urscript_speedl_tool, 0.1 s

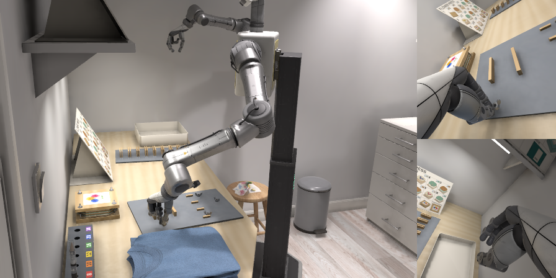R -180 220 2405, 0 100 1, -100 0 6, 22, tips 15 32 134, 26 70 136, 7 70 135, -11 43 71. L -149 731 1325, 0 100 0, 71 0 -71, 0, tips 18 -45 134, 18 -58 135, 7 -47 73, -11 -43 65. Base. Camera 772, 1 30 95, 100 -2 0

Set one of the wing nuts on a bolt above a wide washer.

speedl(in_tool([0.000, 0.000, 0.000, 0.00, 0.00, 0.00]), a=5) # right
rq_move(202) # right
set_thumb([0.000, 0.000, 0.000]) # right
set_index([0.000, 0.000, 0.000]) # right
set_middle([0.000, 0.000, 0.000]) # right
set_ring([0.000, 0.000, 0.000]) # right
speedl(in_tool([-0.037, -0.049, -0.143, 0.01, -0.04, -0.30]), a=5) # left
rq_move(254) # left
set_thumb([0.000, 0.000, 0.000]) # left
set_index([0.000, 0.000, 0.000]) # left
set_middle([0.000, 0.000, -0.009]) # left
set_ring([0.000, -0.002, -0.010]) # left
set_base([0.000, 0.000, 0.00])
